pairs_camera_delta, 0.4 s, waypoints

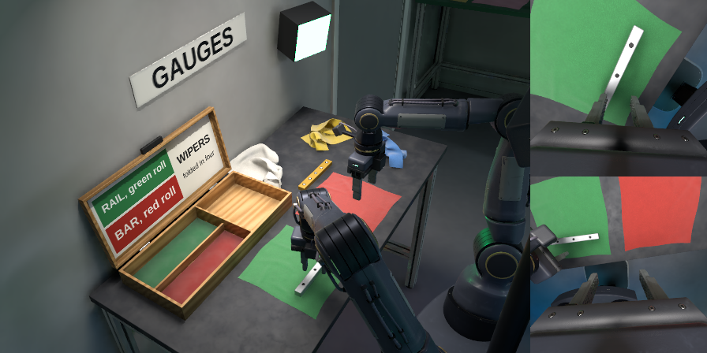R 260 27 1297, 7 79 61, 61 -52 60, 70. L 130 238 1306, 7 79 61, 96 12 -26, 40. Base. Camera 1068, -7 -79 -62

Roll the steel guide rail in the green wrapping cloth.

R: position x=-2 y=+42 z=+17 rotation rx=+0.0 ry=-0.2 rz=+0.0 grip=-6 | L: position x=+0 y=+15 z=-26 rotation rx=-1.4 ry=-16.3 rz=-12.8 grip=+3
